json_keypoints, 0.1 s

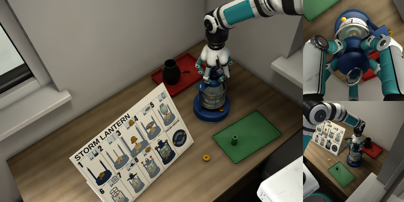R 608 18 222, 0 0 -100, 99 13 0, 54, tips 0 -35 146, 33 -10 146, 21 28 146, -21 28 147, -33 -11 146. Base. Camera 8 520 1065, 58 -22 -78, -49 -86 -12
{"arm": {"points": [607.8, 17.9, 342.3, 571.1, 13.5, 222.3, 644.5, 22.8, 222.3], "thumb": [0.0, -35.0, 146.3], "index": [32.7, -10.3, 146.1], "middle": [20.6, 28.4, 146.5], "ring": [-20.5, 28.3, 146.8], "little": [-32.5, -10.5, 146.5]}, "base": [0.0, 0.0, 0.000]}

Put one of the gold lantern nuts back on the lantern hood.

{"arm": {"points": [607.5, 17.9, 342.6, 565.7, 12.8, 222.6, 649.4, 23.5, 222.7], "thumb": [0.0, -39.6, 146.2], "index": [37.5, -12.0, 146.1], "middle": [23.5, 32.2, 146.5], "ring": [-22.9, 31.5, 146.8], "little": [-37.7, -12.2, 146.5]}, "base": [0.2, 0.0, 0.000]}
